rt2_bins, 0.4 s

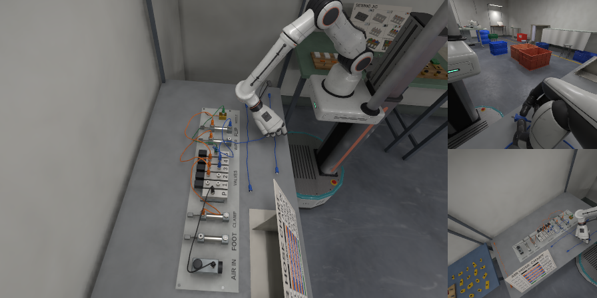R 367 212 34, -43 -29 -85, -56 83 0, 0, tips 25 52 154, 27 79 156, 9 63 91, -14 60 81, -31 59 74. Base. Camera 667 1008 903, -2 -60 -80, -100 -4 6

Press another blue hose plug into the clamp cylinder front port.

0 160 183 187 154 85 142 255 129 131 127 128 125 126 128 128 127 128 128 128 128 128 127 128 128 128
